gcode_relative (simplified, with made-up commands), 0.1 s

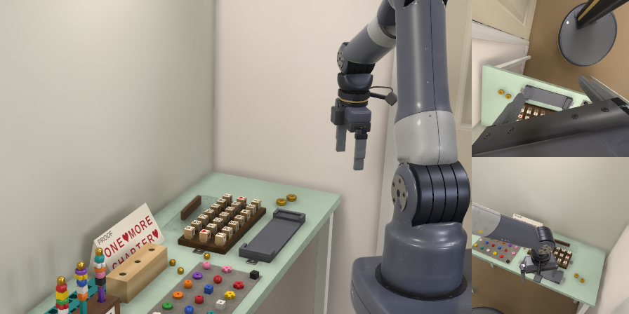R 59 -407 225, 0 0 -100, 0 100 0, 110. Base. Camera 654 1168 836, -19 -92 -35, -98 20 2

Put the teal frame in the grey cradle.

G91 G1 X0.2 Y-1.0 Z-0.4
M100 (base) -5.1 -23.6 2.8
